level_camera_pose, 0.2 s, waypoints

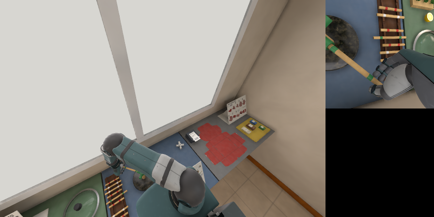R -339 998 353, 13 79 60, -26 61 -75, 18, tips 15 30 125, 24 63 125, 7 63 125. Base. Camera 1166, 0 67 74, 100 0 0
R415750338513579560474561425018t500500500i500500500m500500500 B500500500

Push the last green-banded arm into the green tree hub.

R415750338512579560474561425019t500499500i500501500
